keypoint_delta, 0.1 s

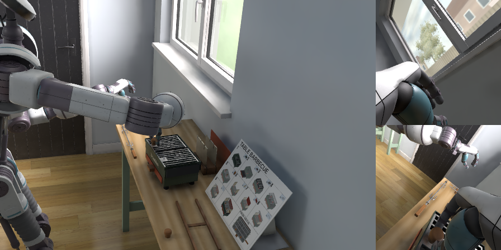R -99 892 1691, -1 100 0, -47 -1 88, 11, tips 17 36 153, 25 79 154, 9 56 87. L -291 869 2216, 39 69 61, -36 73 -59, 24, tips 22 -36 153, 30 -80 155, 6 -81 155. Base. Camera 1053, 3 43 90, 100 -7 0

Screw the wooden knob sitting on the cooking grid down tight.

R499500499502500497498500505t504499500i498503501m500500500 L500499500t500500500i500499500 B500500500
